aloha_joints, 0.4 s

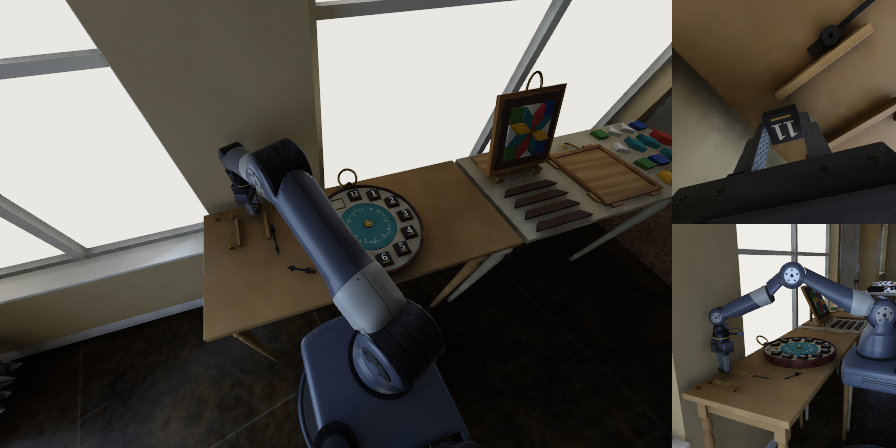R joints -22 71 41 1 68 -47, 650 237 40, 0 1 -100, -93 36 1, 39. Torso joints 516. Base. Camera 11 132 734, 56 -18 -81, -30 -95 0
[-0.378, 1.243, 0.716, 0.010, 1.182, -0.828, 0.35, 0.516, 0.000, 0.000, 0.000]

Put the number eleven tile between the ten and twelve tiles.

[-0.250, 1.051, 1.037, 0.010, 1.047, -0.578, 0.00, 0.516, 0.000, 0.000, 0.000]
